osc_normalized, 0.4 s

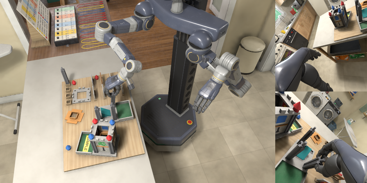R 522 -13 175, 3 -13 -99, 85 -51 9, 17, tips 15 28 124, 25 59 126, 6 60 125, -10 43 56, -22 42 51. L 275 412 279, 0 0 -100, -100 0 0, 96, tips 15 12 123, 21 -106 124, 4 -106 125, -13 -107 122, -28 -104 102. Base. Camera 970 745 1219, -41 -49 -77, -74 67 -3

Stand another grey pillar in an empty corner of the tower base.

[0.005, -0.031, -0.008, 0.050, 0.011, 0.000, 0.96, 0.000, 0.000, 0.000, 0.000, 0.000, 0.000, 0.000, 0.000, 0.000, 0.000, 0.000, 0.000, 0.000, 0.000, 0.000, 0.000, 0.000, 0.000, 0.000, 0.000, 0.000, -1.00, 0.000, 0.000, 0.000, 0.000, 0.000, 0.000, 0.000, 0.000, 0.000, 0.000, 0.000, 0.000, 0.000, 0.000, 0.000, 0.000, 0.000, 0.000]
